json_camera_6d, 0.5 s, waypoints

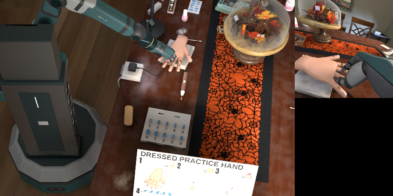R 100 -191 2019, 20 23 95, 84 46 -29, 9, tips 15 30 124, 16 64 126, 6 44 74. Base. Camera 1615, 2 -58 -81
{"arm": {"position": [0.100, -0.191, 2.019], "rotation": [0.506, -0.856, 0.103, 0.839, 0.461, -0.290], "gripper": 0.009, "thumb": [0.015, 0.030, 0.124], "index": [0.016, 0.064, 0.126], "middle": [0.006, 0.044, 0.074]}, "base": [0.000, 0.000, 0.000]}

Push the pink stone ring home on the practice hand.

{"arm": {"position": [0.086, -0.173, 2.007], "rotation": [0.510, -0.851, 0.120, 0.835, 0.458, -0.305], "gripper": 0.013, "thumb": [0.015, 0.028, 0.124], "index": [0.015, 0.067, 0.126], "middle": [0.006, 0.044, 0.074]}, "base": [0.000, 0.000, 0.000]}
